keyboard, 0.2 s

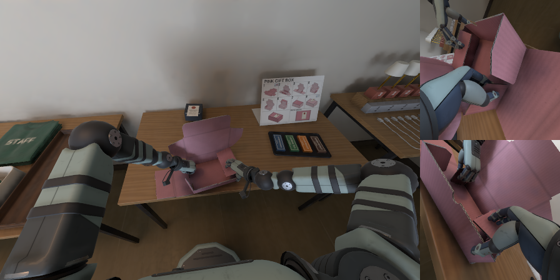R 107 645 348, -16 96 22, -57 -27 77, 69, tips 13 -1 105, 17 77 106, 5 84 104, -9 85 101. L -106 684 372, -9 97 23, -99 -6 -15, 0, tips 12 -31 103, 17 -41 104, 5 -40 104, -10 -45 100. Base. Camera 1518, 0 76 65, 100 0 0

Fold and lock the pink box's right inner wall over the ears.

R> r7 w1 i1 j1 x17 thumb 0 9 0 index 0 -6 0 middle 0 -2 -1 ring 0 -2 0
